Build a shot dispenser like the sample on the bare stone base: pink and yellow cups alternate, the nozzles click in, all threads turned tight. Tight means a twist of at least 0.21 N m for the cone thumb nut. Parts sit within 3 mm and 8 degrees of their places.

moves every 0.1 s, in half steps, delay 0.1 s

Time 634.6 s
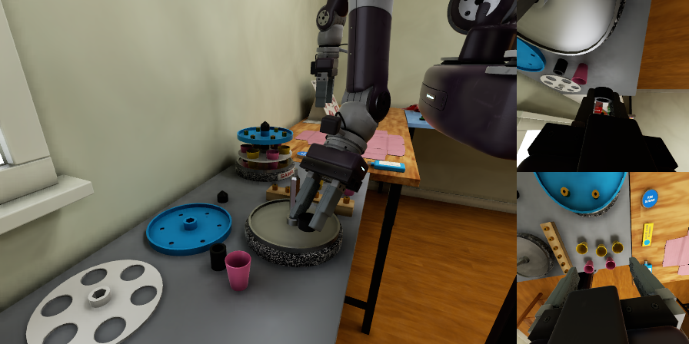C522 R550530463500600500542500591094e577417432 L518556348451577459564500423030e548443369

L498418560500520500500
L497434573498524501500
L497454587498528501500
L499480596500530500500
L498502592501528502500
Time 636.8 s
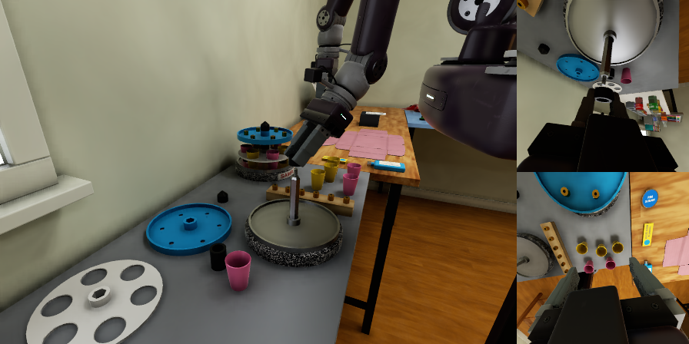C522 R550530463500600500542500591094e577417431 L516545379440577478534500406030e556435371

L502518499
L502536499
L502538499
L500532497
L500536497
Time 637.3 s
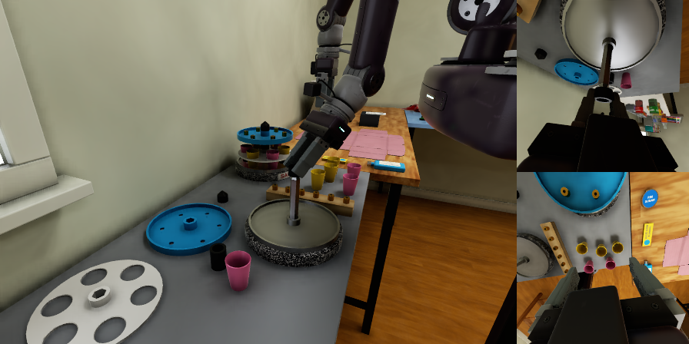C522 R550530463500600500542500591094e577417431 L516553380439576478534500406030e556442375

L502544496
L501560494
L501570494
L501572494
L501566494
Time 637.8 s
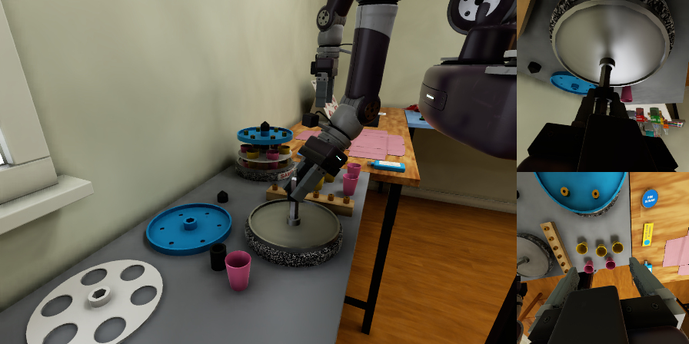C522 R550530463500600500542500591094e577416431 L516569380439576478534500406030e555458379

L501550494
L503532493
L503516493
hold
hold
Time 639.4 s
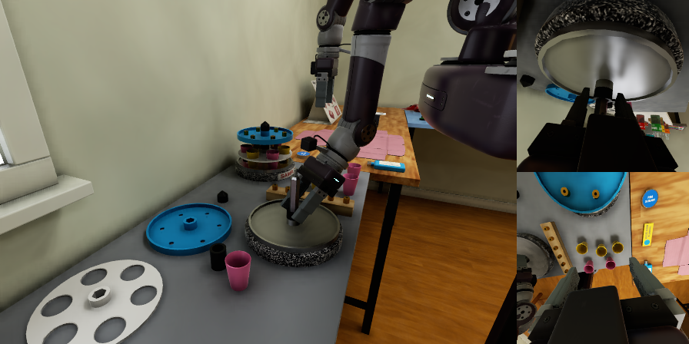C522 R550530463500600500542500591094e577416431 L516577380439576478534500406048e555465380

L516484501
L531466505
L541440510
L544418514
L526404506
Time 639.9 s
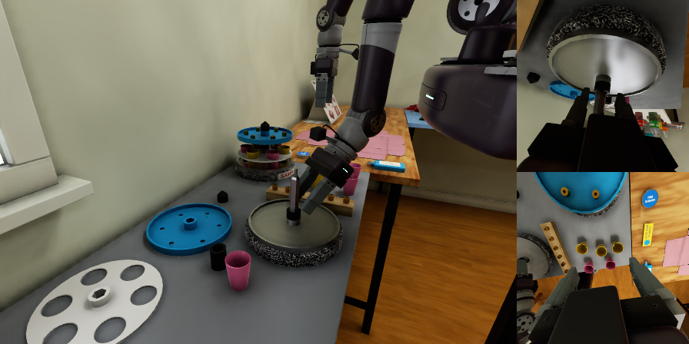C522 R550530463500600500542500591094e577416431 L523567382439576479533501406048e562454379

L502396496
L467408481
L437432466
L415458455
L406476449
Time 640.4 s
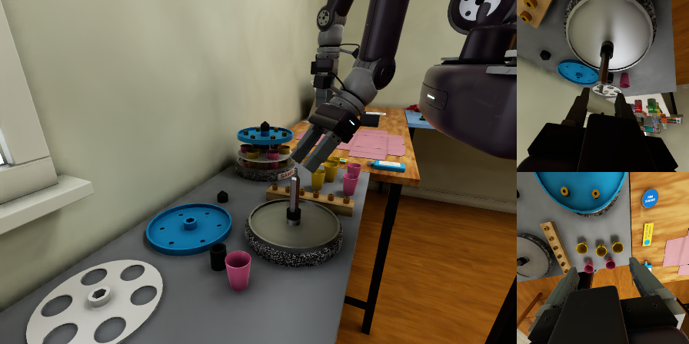C522 R550530463500600500542500591094e577417431 L516545378440577479534501406048e554435370

L402488446
L402496446498500501503
L403498445
L403498445
L403500445
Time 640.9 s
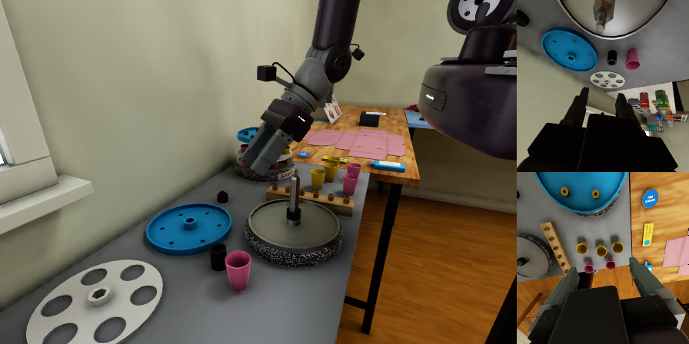C522 R550530463500600500542500591094e577417431 L490543364440577478534500406051e534434359

L402500446501500502500
L402508446
L405516447
L409528449
L412540451
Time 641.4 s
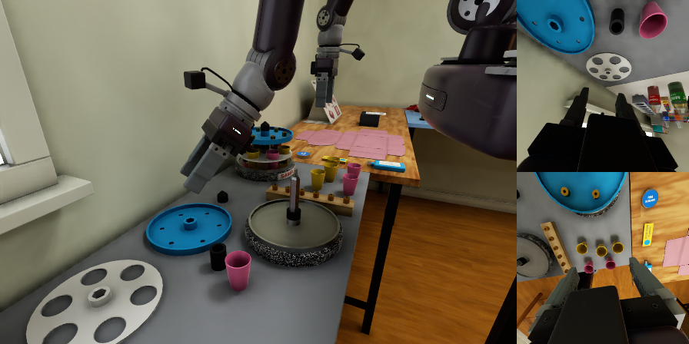C522 R550530463500600500542500591094e577416431 L464546351440577478534500406051e517439347

L416554453
L423564456
L430572459
L432576462
L436578464
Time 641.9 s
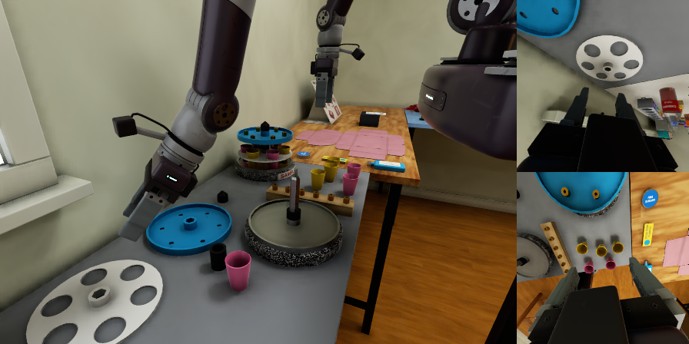C522 R550530463500600500542500591094e577416431 L443563339440577478534500406051e503459339

L440574466
L456564472
L476550483
L490530492
hold
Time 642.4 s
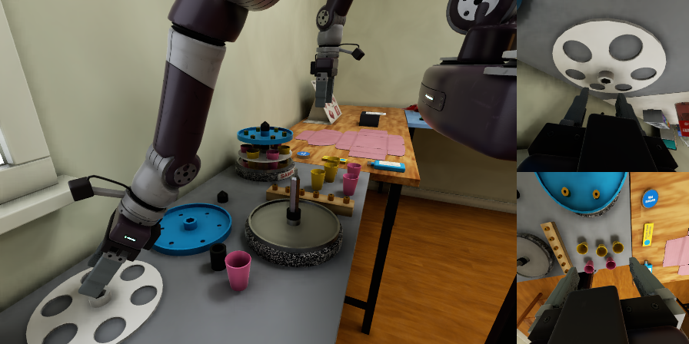C522 R550530463500600500542500591094e577416431 L431581333440577478534500406051e497476335

hold
hold
hold
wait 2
L502500499
hold
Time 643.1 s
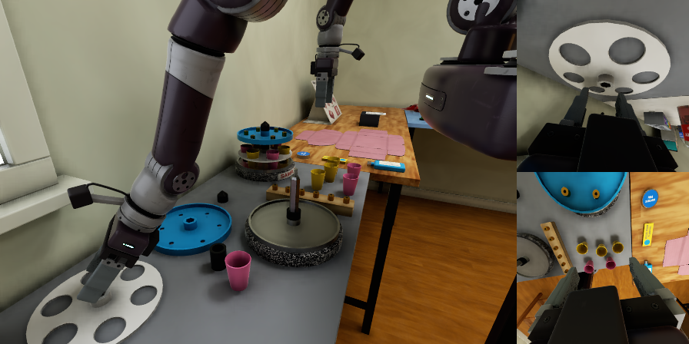C522 R550530463500600500542500591094e577416431 L430581333439576478534500406051e497477335

L503498500
hold
L502498499
L502498499500500500496
L500508497
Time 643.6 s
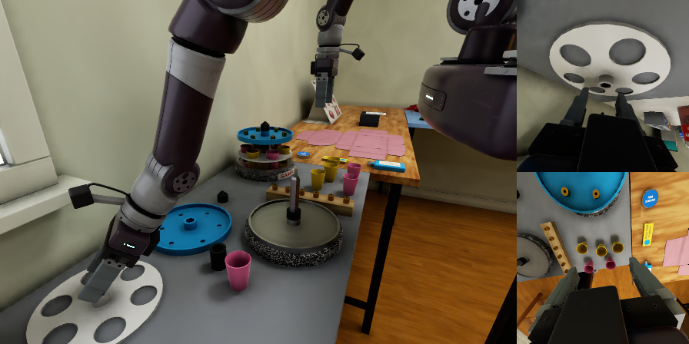C522 R550530463500600500542500591094e577416431 L430581333439576478534500406047e497477335

L500518497500500500496
L502524496
L502522496
L500514497
hold
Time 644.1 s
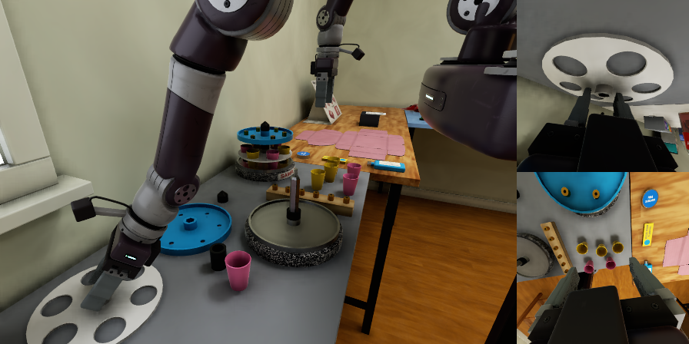C522 R550530463500600500542500591094e577416431 L430587333440577478534500406043e497482335

hold
L502498499500500500460
L502498499500500500460
L502498499500500500465
hold
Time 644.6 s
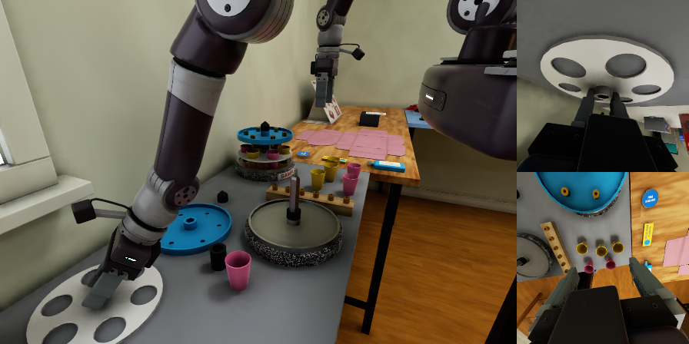C522 R550530463500600500542500591094e577416431 L430587333440577478534500406031e497482335

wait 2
L512476504
L525454512
L544434521
L559422529500502500500
L566418532
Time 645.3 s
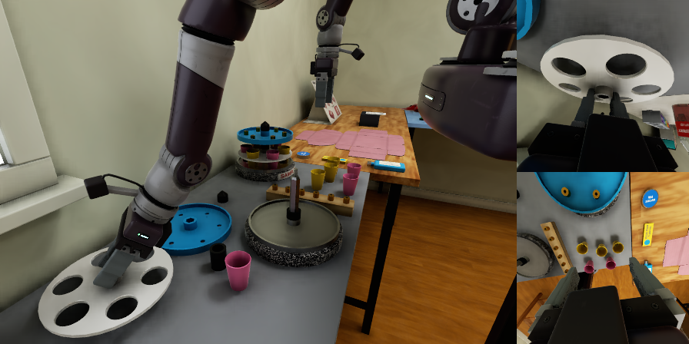C522 R550530463500600500542500591094e577416431 L438574337439576479533500406031e501468338

Re500502500 L567418534e533412530
Re502502499 L567420534e536414531
L567420534500502500500
L573424535
L578430538
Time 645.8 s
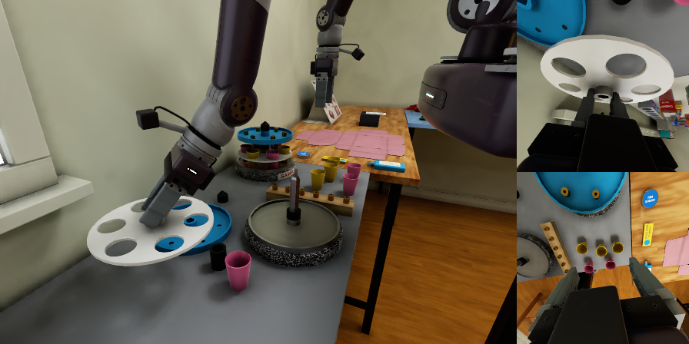C522 R550530463500600500542500591094e577417431 L457553347439576480532501405031e513445346

L582438541499502498500
L586446543
L590456545
L592468548500502500500
L595480549
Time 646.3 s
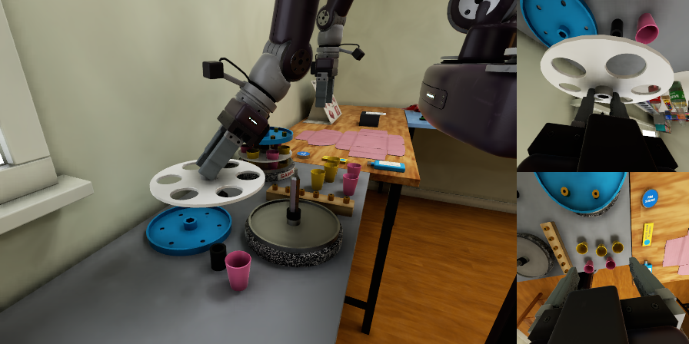C522 R550530463500600500542500591094e577417431 L480540360438576481530501405031e531431354

L598490549
L599498548499502498500
L598504549
L596508547500502500500
L591508546
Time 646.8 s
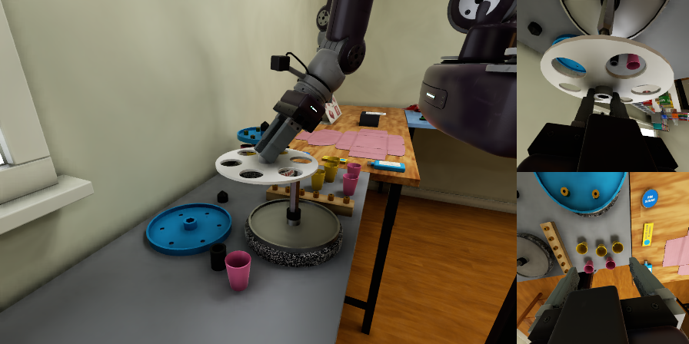C522 R550530463500600500542500591094e577417431 L506540374438576481529500404031e549431365

L570514534
L545518520500502497500
L522514507
hold
hold
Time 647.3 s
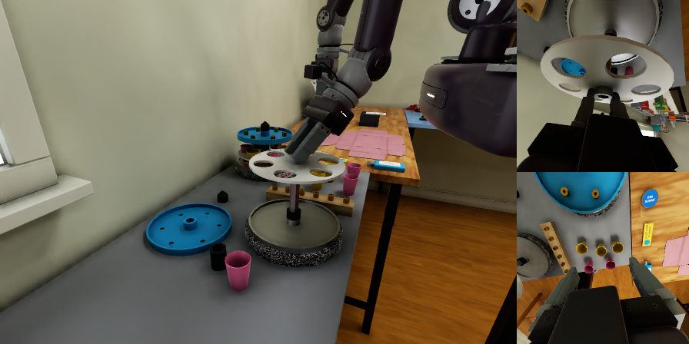C522 R550530463500600500542500591094e577417431 L516544380438577482528500404031e557434370

hold
hold
L502514499
L500530500
L502534499
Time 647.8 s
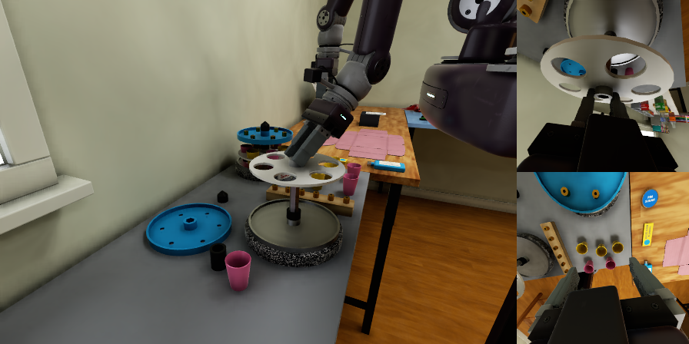C522 R550530463500600500542500591094e577417431 L516547380438577482528500404031e556437371

L502530496
L500528497
L500532497
L502548496
L502560496
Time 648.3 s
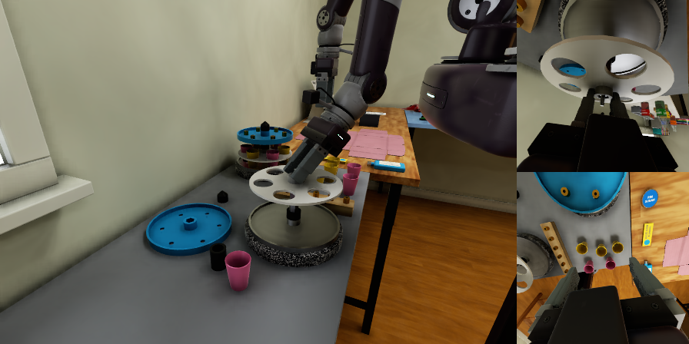C522 R550530463500600500542500591094e577417431 L516557380438577482528500404031e556446375

L502560496
L502554496
L502540496
L502526496
hold
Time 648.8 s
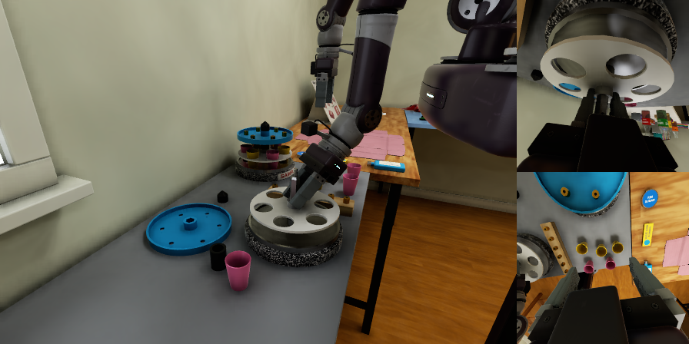C522 R550530463500600500542500591094e577417431 L516570380438577482528500404031e555459378

L502502496
hold
hold
L500498497500500500500
hold
hold
hold
L500498497500500500517
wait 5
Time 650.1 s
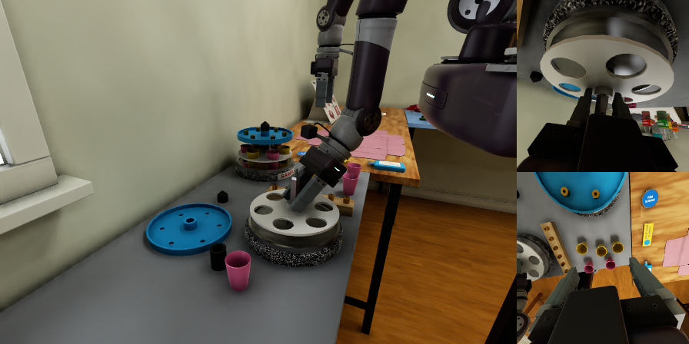C522 R550530463500600500542500591094e577417431 L516571380438577482528500404048e555459378

L507492500
L524478503
L535458505502496499500
L533436502503490493500
L518428495503484491500
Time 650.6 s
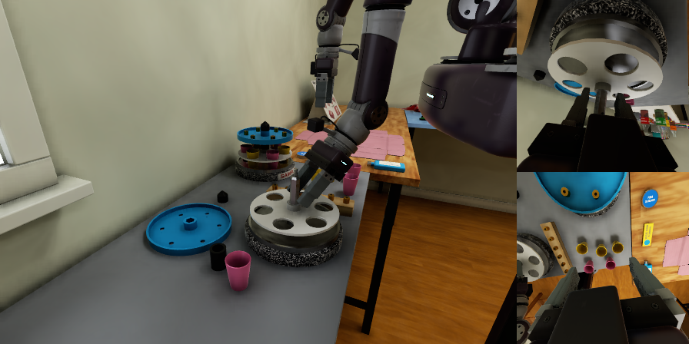C522 R550530463500600500542500591094e577417431 L521564381439577482529500404048e559450377

L491434484505476487500
L468440476507470483500
L459442473507468483500
L459448473509468484503
L462454473509468484500
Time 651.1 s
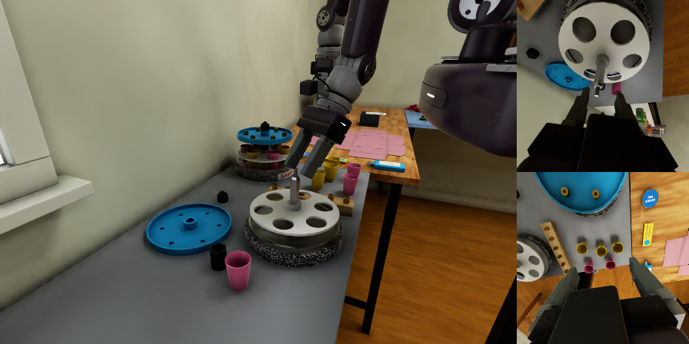C522 R550530463500600500542500591094e577417431 L516548376456586474551500414048e548432367

L462462473511468485500
L459476473512470486500
L457490474512470486500
L457506474512470486500
L456520472514470488500
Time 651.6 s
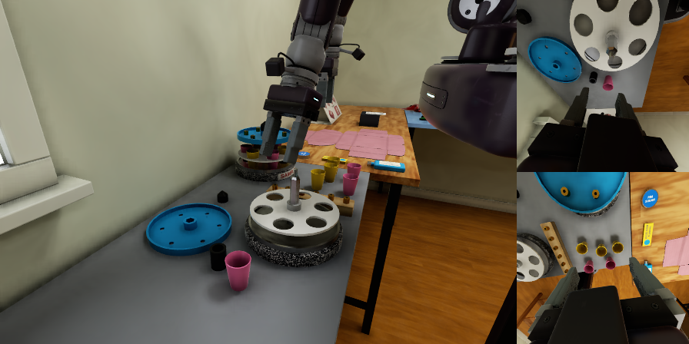C522 R550530463500600500542500591094e577417431 L505541369477594475574500433051e534426358

L455532473515470490500
L453546472516470491500
L453560472516470491500
L452570473517470493500
L449576472518470495500
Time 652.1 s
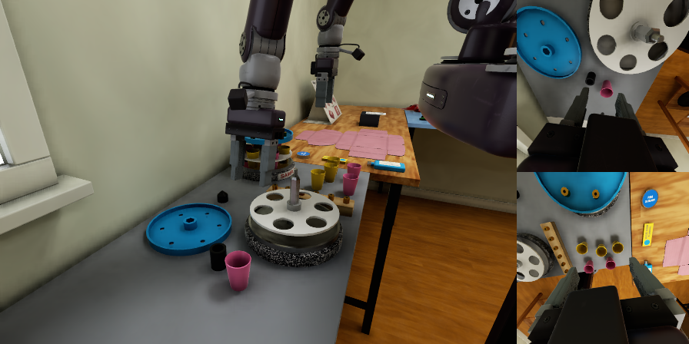C522 R550530463500600500542500591094e577417431 L493554362493599484590499456051e517436352

L451576471518470495500
L453574474517472496500
L458568478515476497500
L474556484510484500500
L487538492506492501500
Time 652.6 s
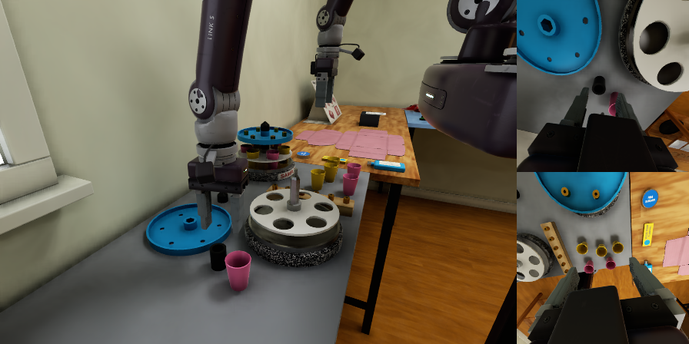C522 R550530463500600500542500591094e577417431 L480574356501600498598499480051e502453344

L499518498
hold
hold
hold
L503516498501500502497
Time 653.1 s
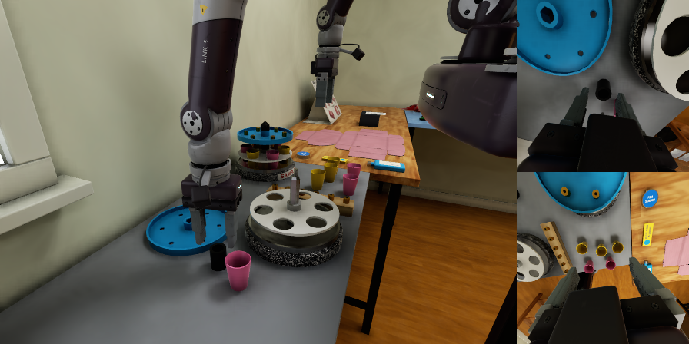C522 R550530463500600500542500591094e577417431 L479578356500600500598500482051e501456344

L503534498500500500492
L505540497500500500500
L503534498
L503520498
hold
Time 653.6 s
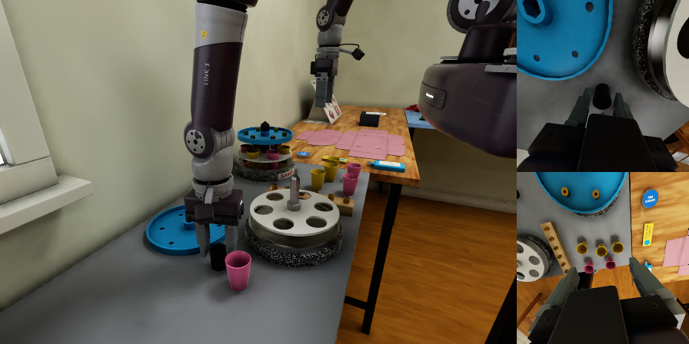C522 R550530463500600500542500591094e577417431 L480586355500600500598500482043e500464345

hold
L502498499500500500460
L502498499500500500460
L502498499500500500469
hold
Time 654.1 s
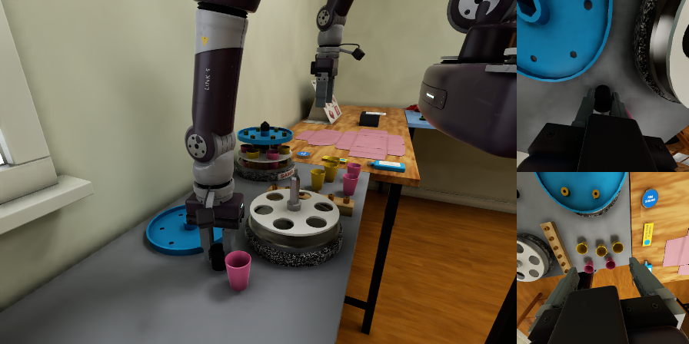C522 R550530463500600500542500591094e577417431 L480587355500600500598500482030e500464345

hold
hold
L506478501500498500500
L512452506500494500500
L522430511500490500500
L531416517500488500500
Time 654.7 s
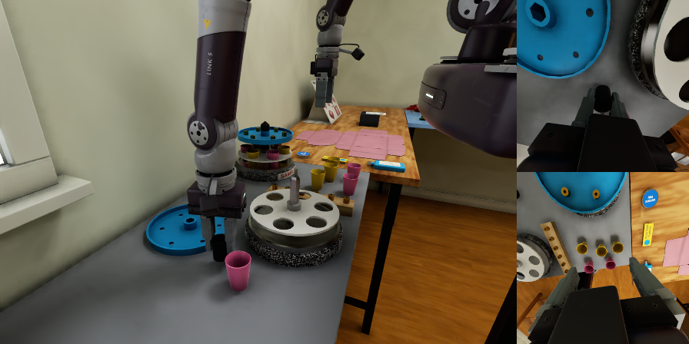C522 R550530463500600500542500591094e577417431 L482578357499600500599501487030e503455346

L534408520502486499500
L535404522500486497500
L536406521499484498500
L539408524499484498500
L547412528500482497500
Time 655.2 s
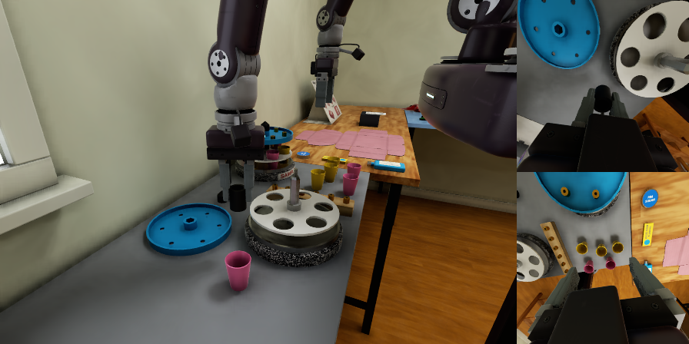C522 R550530463500600500542500591094e577417431 L492553363499600500600501500030e515432347

L554420533500478497500
L565438540500476497500
L575458548499474498500
L580482549500472500500
L578502548502472499500
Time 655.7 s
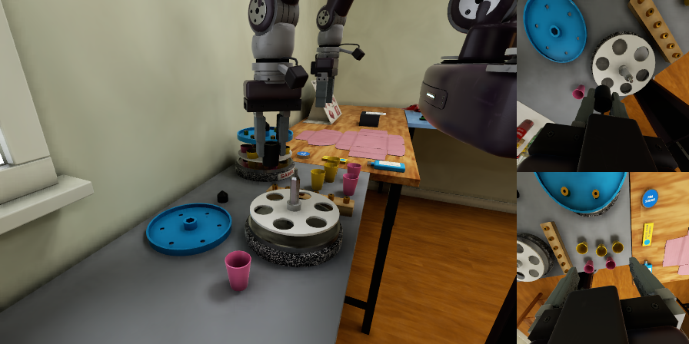C522 R550530463500600500542500591094e577417431 L509539375499600499597501523030e531420351

L560518537503478498500
L536522521502488499500
L517516507502494499500
hold
hold
